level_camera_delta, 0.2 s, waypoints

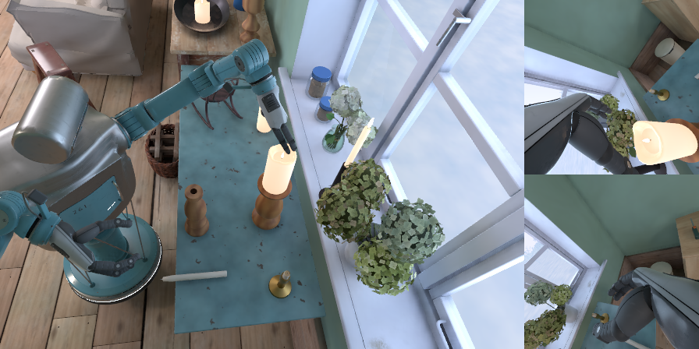R -200 650 281, 83 32 46, 32 41 -85, 55, tips 15 13 124, 21 83 126, 4 84 125. L 131 645 617, 39 91 17, -38 -1 93, 96, tips 15 12 123, 21 -106 124, 4 -106 125. Camera 1898, 10 80 59, 99 -12 0

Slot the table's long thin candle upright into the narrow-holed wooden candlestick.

R512536509520520511495t500500500i500496500m500495500 L500500500t500501499i500500500m500500500
